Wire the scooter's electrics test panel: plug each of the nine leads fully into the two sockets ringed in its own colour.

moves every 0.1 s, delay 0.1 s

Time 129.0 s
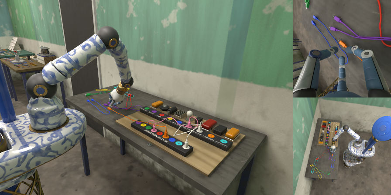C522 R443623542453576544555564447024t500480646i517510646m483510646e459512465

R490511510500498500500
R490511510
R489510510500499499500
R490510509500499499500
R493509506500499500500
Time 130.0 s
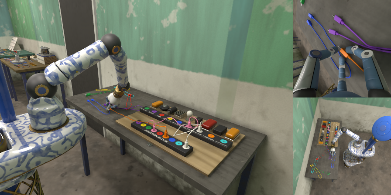C522 R436632549452577543557564449024t500480646i517510646m483509646e460520473

hold
hold
R499503500500501500500t500505500i496498501m504499501
R499505500500502500500t500510500i492496501m508496501
R499506501t500503499i496499499m504500499
R499505501t500508496i490496495m510497495
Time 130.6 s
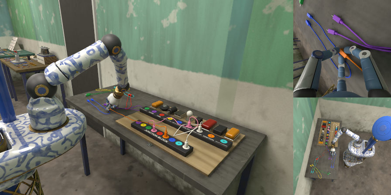C522 R436633549453577543556564448012t500486647i513505646m487505646e461520473

R499504501t500512494i485494492m516495492
Ri484494493m516494493
R500503500i485495493
hold
hold
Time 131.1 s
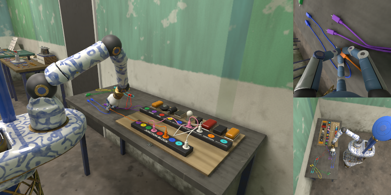C522 R436634549453577543556564448008t500488645i511502645m488502645e461521473

R500493500
R501482499500500499500
R502469498501498496500
R503460497502497493500
R504453495503495491500
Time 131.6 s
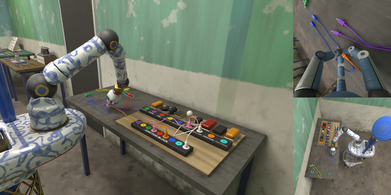C522 R437625548455578544560562450006t500492644i511503645m488503646e458514471

R508449493503494489500
R514449487503493488500
R519452482503493488500
R527459476503493488500
R533467471502493487500
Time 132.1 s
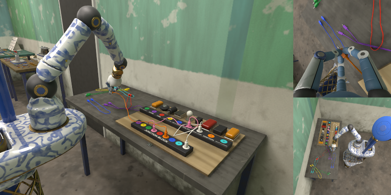C522 R444599542468584544577551461006t500492644i511503645m488503646e443493460

R538478468501493487500
R540487465501493487500
R542494464501493488500e499495478
R542497463501493488500
R543499463501492487500
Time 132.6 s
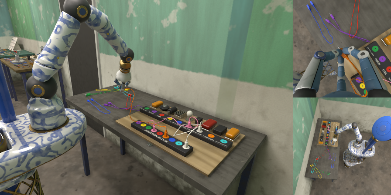C522 R465591524482588544591532473006t500492644i511503645m488503646e436485448

R542500463500492486500
R542501463500493487500
R542500463500493487500
R542500463500493487500
R541500463499493487500
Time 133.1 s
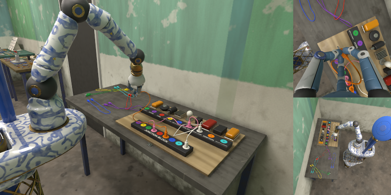C522 R488590504497590544599509487006t500492644i511503645m488503646e438485439

R541500463498493487500
R542500464498493487500
R542500463498493487500
R542500463498493487500e512509479
R542500463498493487500
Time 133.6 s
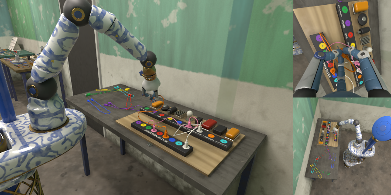C522 R511591485512590542599486501006t500492644i511503645m488503646e442488431

R542500463498493487500
R541501463497493487500
R541500464497493487500
R542500464497493487500
R543501465496494487500
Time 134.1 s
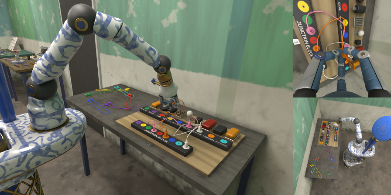C522 R537590464529586542591462517006t500492644i511503645m488503646e451497417

R545502468496494487500
R546502472496493486500
R549504478496494486500
R551506486495494487500
R551511498495494487500m516495492
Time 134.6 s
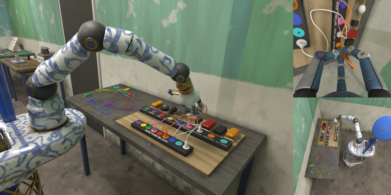C522 R560592451542581540578445529006t500492644i511503645m488503646e459507412

R549517508495494487500
R539527512495495488500
R527535511495496489500m516495491
R514536507497497492500
R505533504
